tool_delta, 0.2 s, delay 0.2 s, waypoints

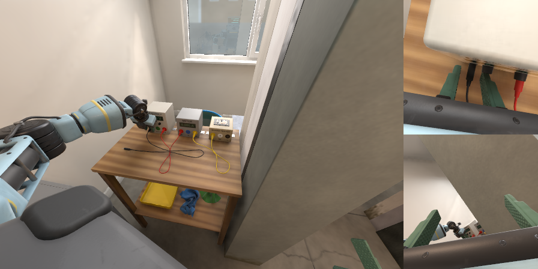R 254 303 41, -17 -47 87, 83 41 38, 110. L -296 456 614, -6 90 42, 97 14 -18, 34. Base. Head 28 39. Camera 504, 0 63 78, 100 0 0

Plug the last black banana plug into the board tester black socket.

R499500501 L492490465500502499500 B500501500
